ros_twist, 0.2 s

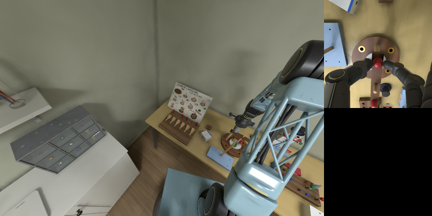R 627 -239 981, 2 -2 -100, 90 -44 2, 21, tips 0 -23 176, 30 120 161, 0 21 178, -30 125 157. Base. Camera 17 223 1760, 66 17 -73, 25 -97 0

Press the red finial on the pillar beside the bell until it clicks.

twist: {linear: {x: 0.000, y: 0.000, z: 0.000}, angular: {x: 0.00, y: 0.00, z: 0.00}}
gripper: {position: 0.003}
thumb: {thumb_x: 0.000, thumb_y: 0.011, thumb_z: 0.000}
index: {index_x: 0.000, index_y: 0.000, index_z: 0.000}
middle: {middle_x: 0.000, middle_y: -0.012, middle_z: 0.000}
ring: {ring_x: 0.000, ring_y: 0.000, ring_z: 0.000}
cmd_vel: {linear: {x: 0.000, y: 0.000}, angular: {z: 0.00}}
